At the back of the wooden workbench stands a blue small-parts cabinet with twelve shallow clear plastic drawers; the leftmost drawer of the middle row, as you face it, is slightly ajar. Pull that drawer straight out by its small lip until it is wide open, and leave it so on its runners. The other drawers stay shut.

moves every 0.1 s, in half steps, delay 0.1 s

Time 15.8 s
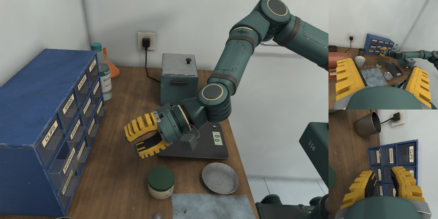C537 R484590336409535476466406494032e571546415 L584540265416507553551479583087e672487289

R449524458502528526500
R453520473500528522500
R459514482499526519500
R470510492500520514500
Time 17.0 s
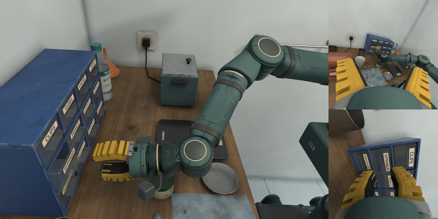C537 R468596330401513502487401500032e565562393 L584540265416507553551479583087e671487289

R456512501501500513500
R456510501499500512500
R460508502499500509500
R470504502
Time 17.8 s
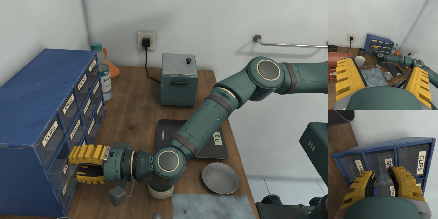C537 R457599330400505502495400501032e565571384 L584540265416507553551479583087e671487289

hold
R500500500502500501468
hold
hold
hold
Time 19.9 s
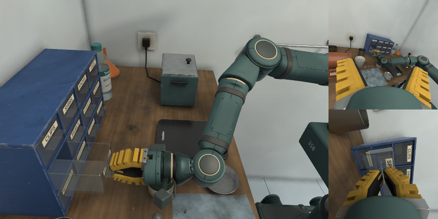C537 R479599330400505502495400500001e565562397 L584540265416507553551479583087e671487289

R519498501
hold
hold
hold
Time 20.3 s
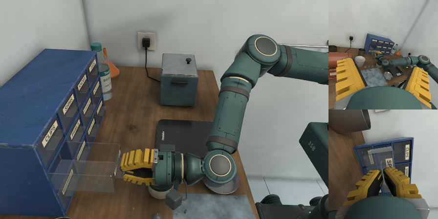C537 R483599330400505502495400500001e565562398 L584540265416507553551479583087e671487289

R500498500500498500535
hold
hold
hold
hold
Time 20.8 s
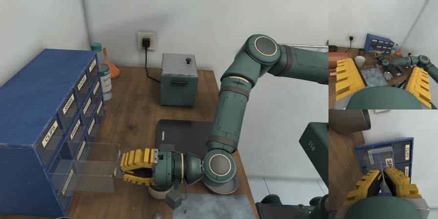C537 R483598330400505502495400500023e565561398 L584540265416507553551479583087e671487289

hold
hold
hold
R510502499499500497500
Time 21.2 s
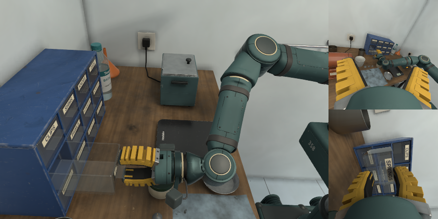C537 R483598330400505502495400500042e565561398 L584540265416507553551479583087e671487289

R527500499499500494500
R549494499499500490500
R568488500500500486500
R578476499500500483500
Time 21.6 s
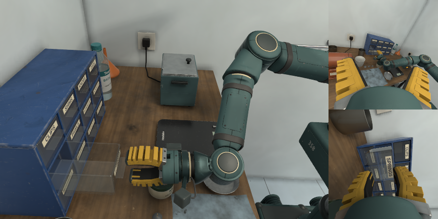C537 R490598330401510501490401500042e566557401 L584540265416507553551479583087e671487289

R578464499501500481500
R562460498500500483500
R542468499499500487500
R524478500500500493500
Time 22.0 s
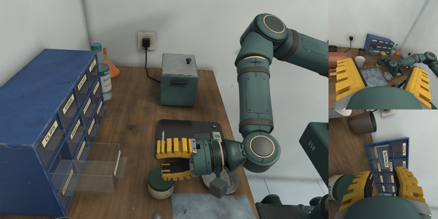C537 R505591330402522501478402501042e569547406 L584540265416507553551479583087e671487289

hold
hold
hold
hold
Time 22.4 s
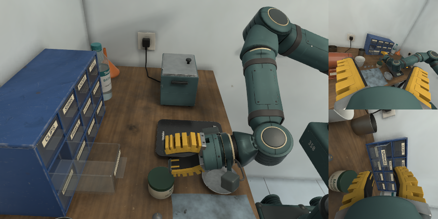C537 R507589330403524501476403500042e570546406 L584540265416507553551479583087e671487289

hold
hold
hold
hold
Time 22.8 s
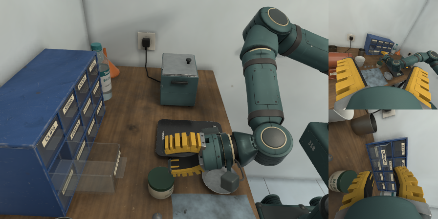C537 R507589330403524501476403500042e570546406 L584540265416507553551479583087e671487289

hold
hold
hold
hold
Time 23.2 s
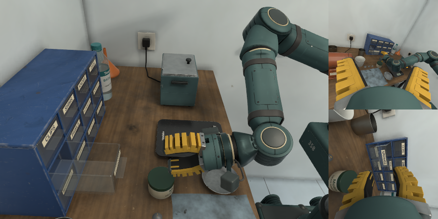C537 R507589330403524501476403500042e570546406 L584540265416507553551479583087e671487289

done
